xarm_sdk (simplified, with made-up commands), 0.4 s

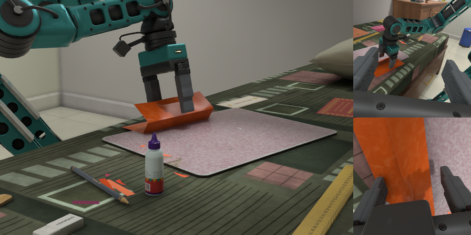R 471 -271 38, 15 -22 -96, 53 -80 27, 81. L 437 108 279, -22 -97 -7, -97 23 -9, 94. Camera 297 -1350 299, 16 95 -25, 99 -17 1
right.set_servo_cartesian([470.9, -271.2, 37.7, 164.6, 0.1, 33.4])
right.set_gripper_position(735)
left.set_servo_cartesian([437.0, 108.3, 279.1, -127.4, -83.4, -155.9])
left.set_gripper_position(850)

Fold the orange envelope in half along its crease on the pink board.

right.set_servo_cartesian([469.5, -268.5, 26.2, 164.6, 0.0, 33.4])
left.set_servo_cartesian([437.0, 108.4, 278.9, -127.4, -83.4, -155.8])
